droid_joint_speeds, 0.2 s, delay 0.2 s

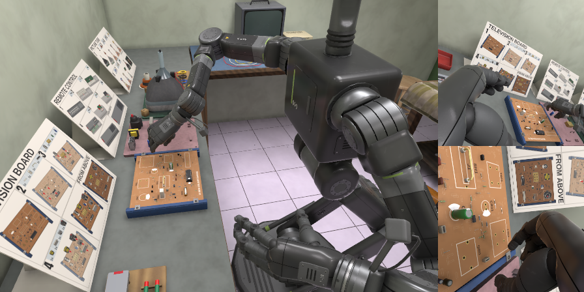R joints 92 44 -111 114 31 -63 44, 512 -191 70, 27 -44 -86, 81 59 -5, 23, tips 15 20 124, 15 74 125, 6 43 74, -10 41 65, -22 39 59. L joints -22 37 61 122 121 -78 29, 277 351 281, 9 -96 -27, -99 -8 -7, 96, tips 15 12 123, 21 -106 124, 4 -106 125, -13 -107 122, -28 -104 102. Torso joints 265. Base. Camera 414 658 685, -11 -79 -60, -99 15 -1

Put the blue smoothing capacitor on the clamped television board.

[0.00, 0.26, 0.01, -0.41, 0.41, 0.55, -0.33, 0.76, 0.000, 0.000, 0.000, 0.000, 0.000, 0.000, 0.000, 0.000, 0.000, 0.000, 0.000, 0.000, 0.000, 0.000, 0.000, 0.00, 0.00, -0.01, 0.00, 0.00, 0.00, -0.01, 0.00, 0.000, 0.000, 0.000, 0.000, 0.000, 0.000, 0.000, 0.000, 0.000, 0.000, 0.000, 0.000, 0.000, 0.000, 0.000, 0.002, 0.000, 0.000, 0.00]
